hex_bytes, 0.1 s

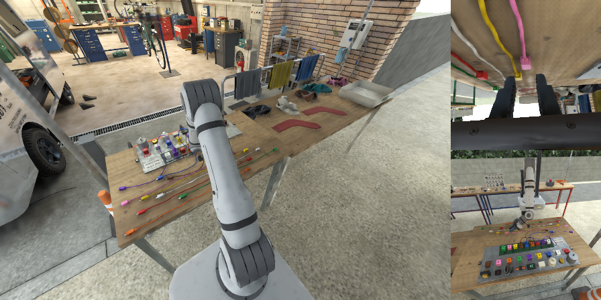R 11 658 672, 66 63 41, -54 1 84, 24. Base. Camera 708, 0 70 72, 100 0 0

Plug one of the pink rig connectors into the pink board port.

7FB804873800800800C71800800800
